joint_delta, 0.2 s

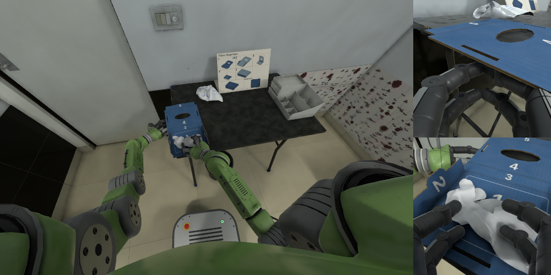R joints -26 -48 64 80 21 -40 87, 500 39 781, 73 48 -48, 56 -83 2, 46, tips 18 -31 146, 18 31 146, -18 30 147, -18 -31 147. L joints 17 24 13 31 112 -70 -1, 704 167 718, 72 -68 -15, -69 -73 0, 0, tips 18 8 146, 18 -5 146, -18 -7 146, -18 6 146. Torso joints 586. Base. Head -7 56. Camera 99 -8 1421, 55 -7 -83, -12 -99 0

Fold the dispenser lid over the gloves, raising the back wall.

R504507492487518500490499t500500500i500500500m500503502r500500500 L495519508498473506507501t500497499i500504498m500503498r500497499 B500500500 E501500
